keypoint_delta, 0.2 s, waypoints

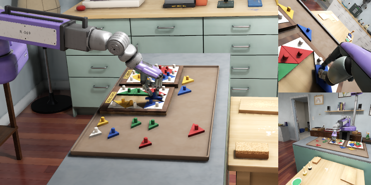R 12 634 1590, 1 100 0, 100 -1 1, 0, tips 15 39 122, 16 62 122, 7 33 73, -8 28 67, -17 31 59. Base. Camera 688, -2 37 93, 100 6 0

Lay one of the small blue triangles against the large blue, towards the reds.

R500502500495499501504499499t501508497i501494499m500500500r500500500l501500501 B500500500
